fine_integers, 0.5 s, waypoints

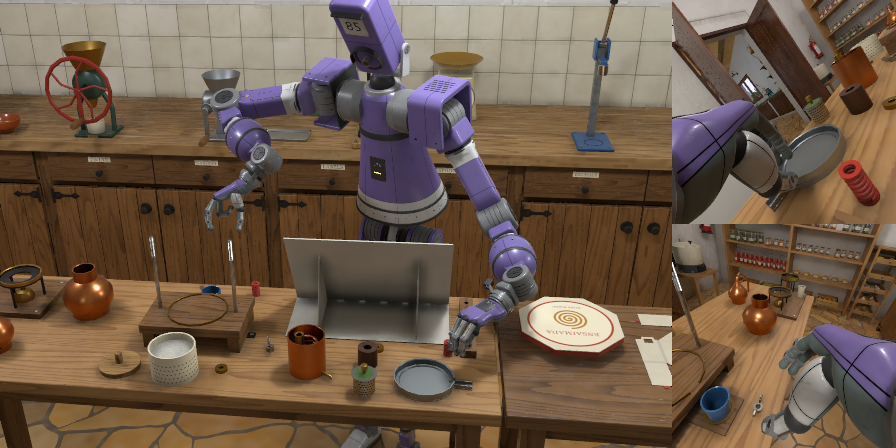R 420 -260 1009, 39 20 -90, 49 -87 2, 63, tips 15 8 125, 23 86 126, 7 86 126, -10 40 66. L 403 474 883, 48 -13 -87, -83 23 -50, 17, tips 15 -31 124, 21 -63 125, 4 -63 125, -12 -63 122. Base. Camera 1796 1180 1959, -72 -55 -43, -60 80 -2
41998,-26038,100909,-28735,-7577,-6732,6312,1512,762,12455,2336,8578,12573,659,8571,12571,-1006,4036,6615,40270,47435,88250,-16726,22001,-5880,1665,1521,-3100,12428,2076,-6271,12533,406,-6259,12511,-1244,-6349,12170,0,0,0

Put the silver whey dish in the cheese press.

42013,-26044,100875,-28735,-7576,-6731,6338,1537,731,12456,2333,8596,12572,656,8590,12573,-1007,4041,6543,42191,45042,84214,-16735,22005,-5889,1600,1525,-3240,12429,2075,-6131,12535,408,-6219,12583,-1245,-6196,12172,1,-18,0
